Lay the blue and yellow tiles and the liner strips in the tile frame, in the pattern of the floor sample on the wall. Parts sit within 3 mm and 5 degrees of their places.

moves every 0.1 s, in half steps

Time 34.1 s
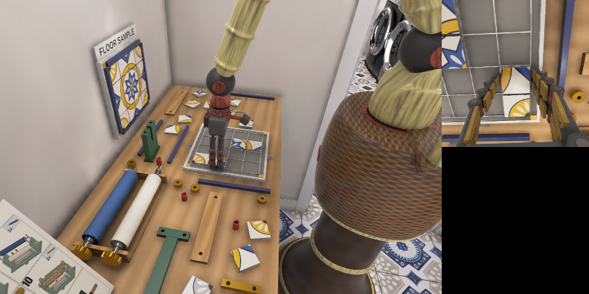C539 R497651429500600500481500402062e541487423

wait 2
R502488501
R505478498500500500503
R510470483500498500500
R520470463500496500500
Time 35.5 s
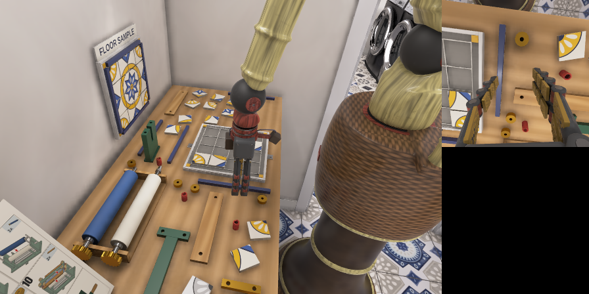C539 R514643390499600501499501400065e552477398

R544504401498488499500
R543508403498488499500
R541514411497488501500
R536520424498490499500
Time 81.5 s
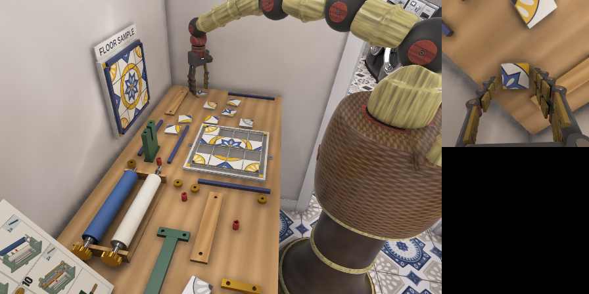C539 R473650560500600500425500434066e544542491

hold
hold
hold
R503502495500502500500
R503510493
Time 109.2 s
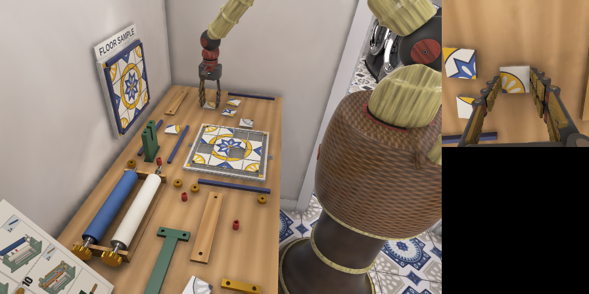C539 R487654531500600500403500525054e546513480

R502486496
R503474495
R514466480
R528464460500498500500
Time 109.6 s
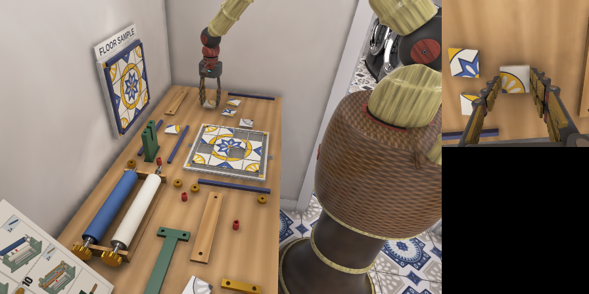C539 R488651529500600500403500525054e547509479

R543464436
R559470417
R566476405499498497500
R567480403499496497500
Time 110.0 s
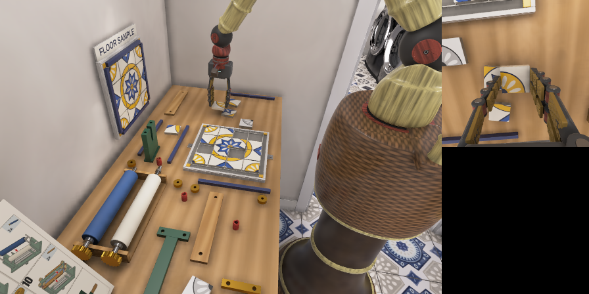C539 R499645513499600501403499524054e552495471

R567484403
R567488403498498499500
R570492402498496499500
R570492402
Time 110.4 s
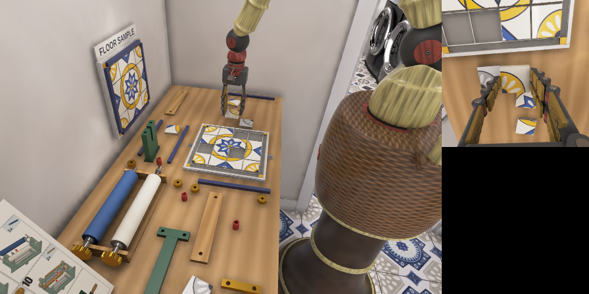C539 R513643493499600501402499521054e558484461

R568496402498498499500
R566500405498498499500
R563506412
R555510424498498499500
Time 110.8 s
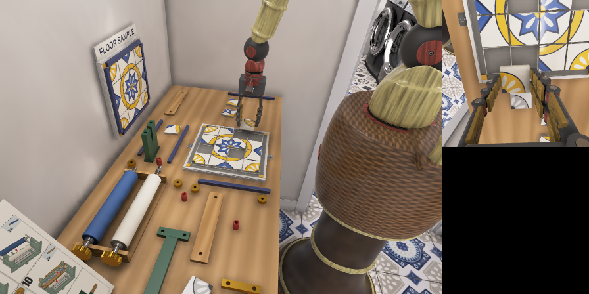C539 R527644474499600501402499520054e562478452

R541514446
R523514469498498499500
R510508487
hold
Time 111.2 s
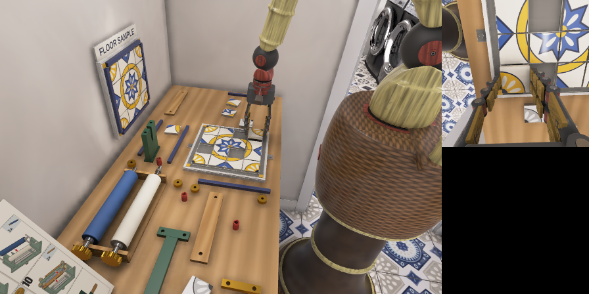C539 R533647466500600500402500519054e561478449

hold
hold
hold
hold
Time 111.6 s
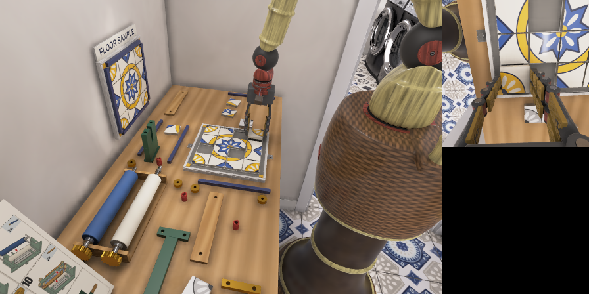C539 R533647466500600500402500519054e561478449

R503498504
hold
hold
hold
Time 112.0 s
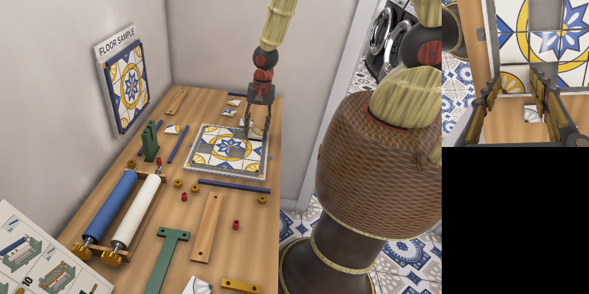C539 R533647466500600500402500519054e561478450

hold
R502510501
R504522502
R504524502
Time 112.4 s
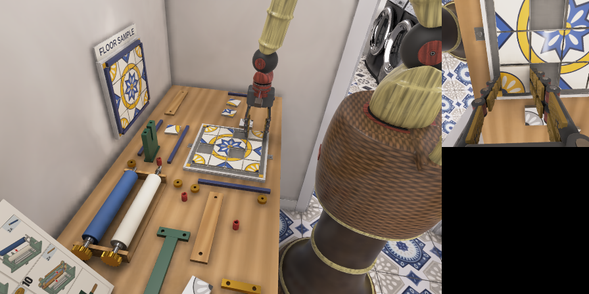C539 R533649466500600500402500519054e560481451

R502516501502500501510
R503506499502500501508
hold
hold
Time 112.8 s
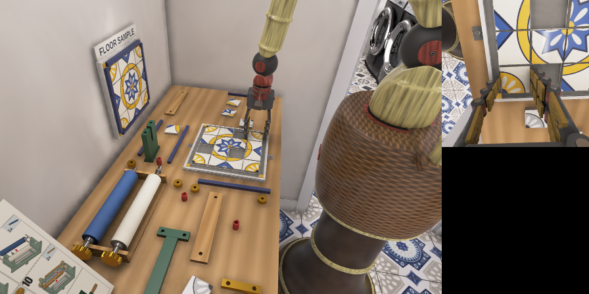C539 R533652466500600500402500519056e559482451

hold
hold
hold
hold
R503488499
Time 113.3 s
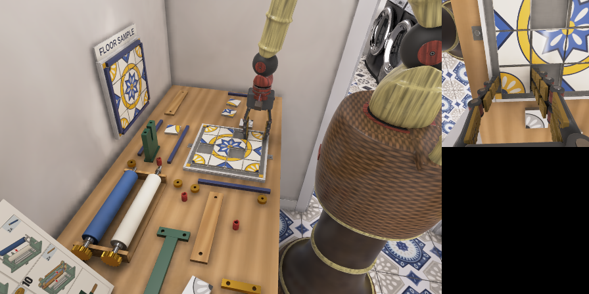C539 R533652466500600500402500519062e559483451

R501478503500500500504
R497472521500502500500
R493470543498504499500
R485474570498506499500
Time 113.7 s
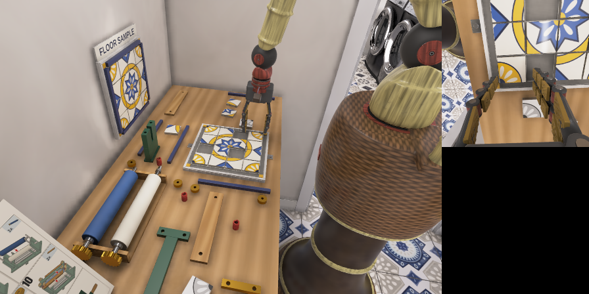C539 R532646472500600500402500520066e561479452

R478480594500508500500
R478488604500508500500
R476490608500508500500
R476494608502510501500
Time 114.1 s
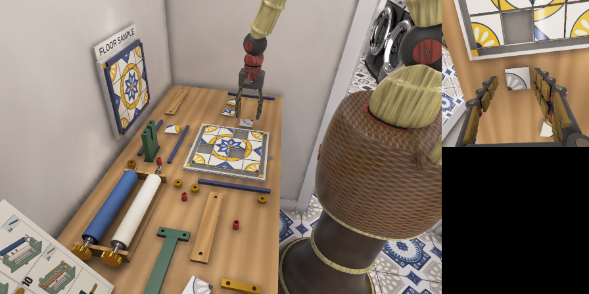C539 R526644494500600499404500526066e563482462

R474496607502510501500
R475498605502508501500
R475500605502508501500
R477504606502510501500
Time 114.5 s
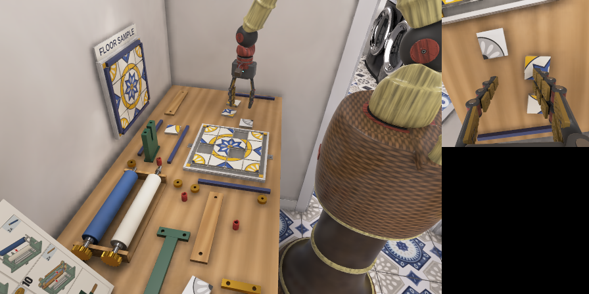C539 R521645517500600499406500533066e563489474

R476508604503510499500
R478512595503508499500
R480514581504506502500
R487516556504504502500
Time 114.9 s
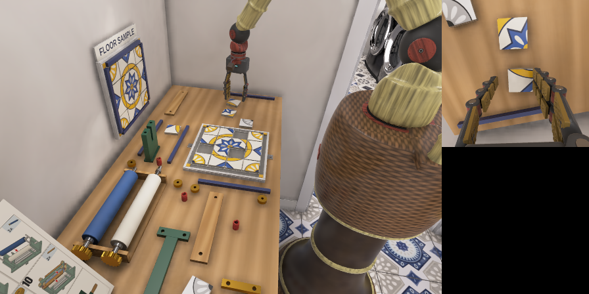C539 R516648537500600499407500538066e562499484

R493514530502504501500
R498508510
hold
hold
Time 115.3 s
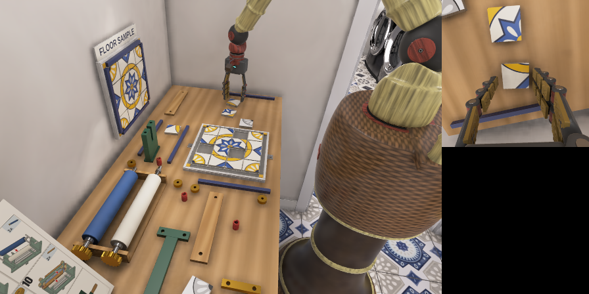C539 R515650540500600499408500539066e561503486

hold
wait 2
R500496496
hold
hold
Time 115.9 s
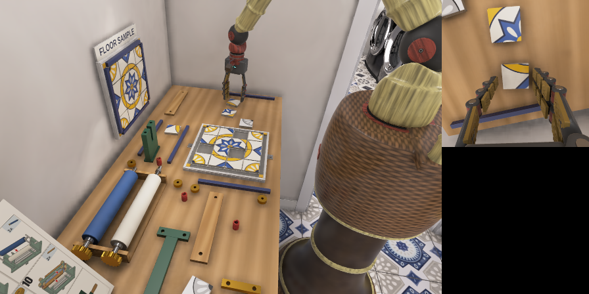C539 R515650540500600500408500539066e561503486

hold
R500504496
R500512496
R500516496
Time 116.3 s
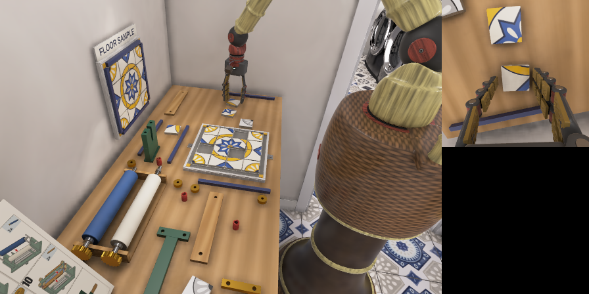C539 R515652539500600500408500539066e560504486

R498512499
hold
hold
R502496496
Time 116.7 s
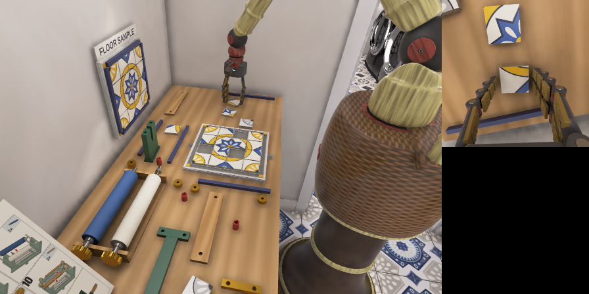C539 R515654539500600500408500539066e560505487

R502496496502500501479
hold
R501496498500500500500
hold
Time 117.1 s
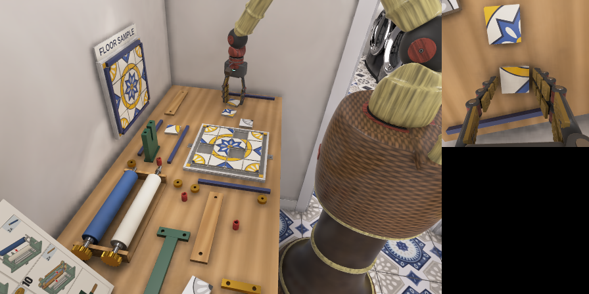C539 R515654539500600500408500539066e560505487

hold
hold
hold
hold
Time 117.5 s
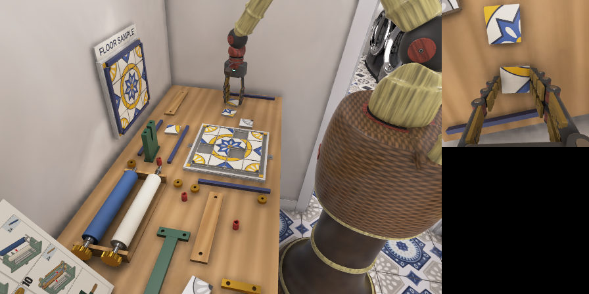C539 R515654539500600500408500539055e560505487

hold
hold
R502490496
R502480496
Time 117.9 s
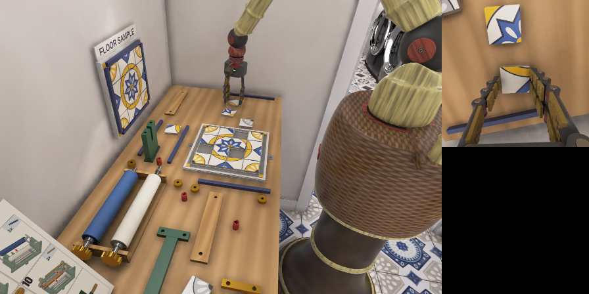C539 R515653539500600500408500539054e560505487

R501470487
R503466470500498500500
R504466444500496500500
R505470418500494500500
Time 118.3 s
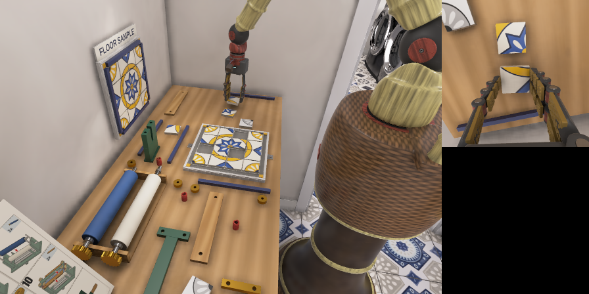C539 R515648534500600500407499538054e561498482

R508476402500492500500
R506480397498490499500
R507484395498490499500
R507486395498490499500
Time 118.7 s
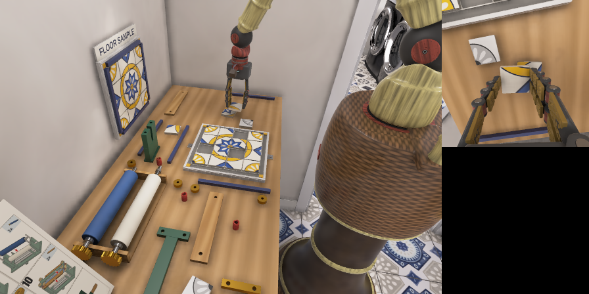C539 R516644513500600501405499532054e561489471

R508488393498492499500
R505490394498492499500
R505494394498490499500
R508496393498490499500
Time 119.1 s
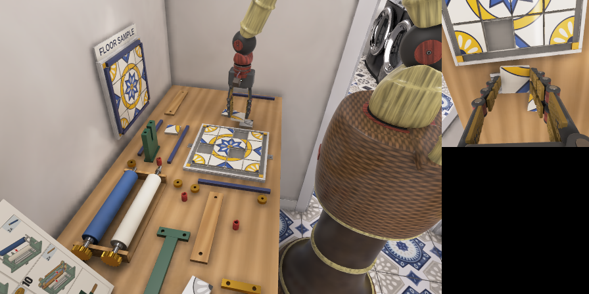C539 R517643491500600501403500525054e559483460

R507500400498492499500
R507504409499492502500
R505510427499494502500
R504514453497496501500
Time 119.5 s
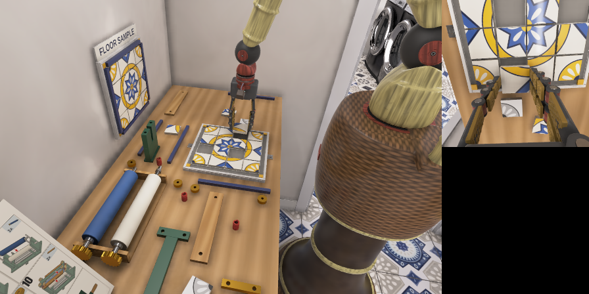C539 R519645470500600501402500519054e557480450

R503512479498498499500
R503504495
hold
hold
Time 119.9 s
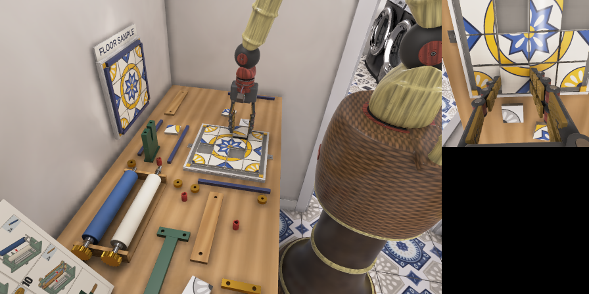C539 R519647468500600500402500519054e556482449

hold
hold
R501498503
hold
hold
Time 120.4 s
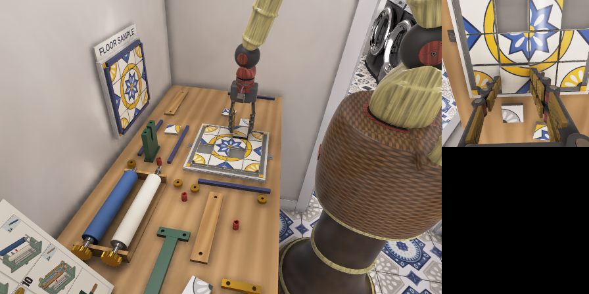C539 R519647469500600500402500519054e556482449

hold
R504506500
R504518500
R503518499
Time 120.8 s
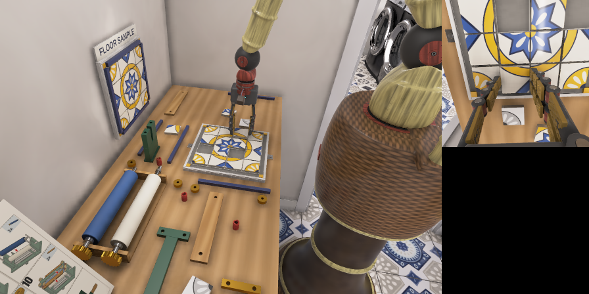C539 R519649469500600500402500519054e555483450

R500510500499498502510
R502502501499498502508
R504498500500500500500
hold
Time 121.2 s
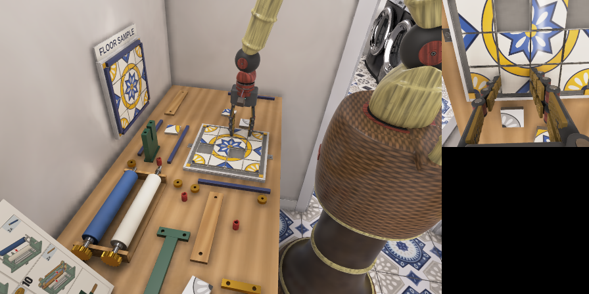C539 R519650469500600500402500518054e554484450

hold
hold
hold
hold
R502488501
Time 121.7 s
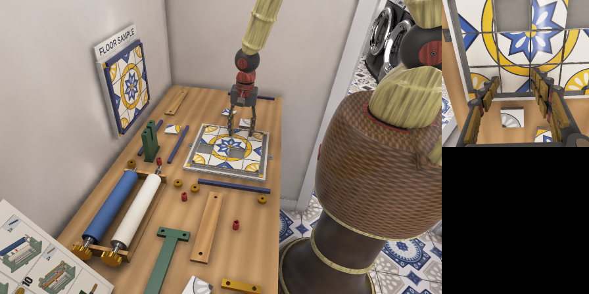C539 R519650469500600500402500518062e554485450

R501480503500500500504
R498476519500502500500
R494478541500504500500
R488482569500508500500
